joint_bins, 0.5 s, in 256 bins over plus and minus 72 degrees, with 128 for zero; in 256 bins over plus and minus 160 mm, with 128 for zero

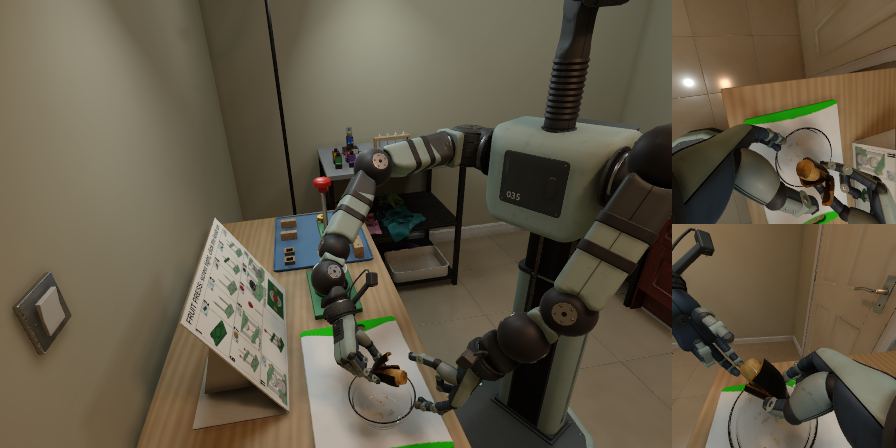R joints 95 12 36 58 -20 -32 -13, 600 17 957, -39 59 -70, 86 51 -4, 11, tips 13 23 105, 12 55 106, 6 38 53, -8 36 48. L joints 122 13 7 97 -22 -8 100, 571 89 978, 33 -90 -28, -10 -33 94, 73, tips 12 2 104, 19 -84 105, 5 -84 105, -8 -34 56. Torso joints 794. Base. Camera 931 418 1529, -49 -75 -45, -81 58 -7

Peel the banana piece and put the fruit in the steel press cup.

128 128 128 128 128 128 128 0 128 128 128 128 128 128 128 128 128 128 128 128 128 128 128 127 128 128 128 126 128 119 128 129 142 128 128 137 128 128 128 128 128 128 128 128
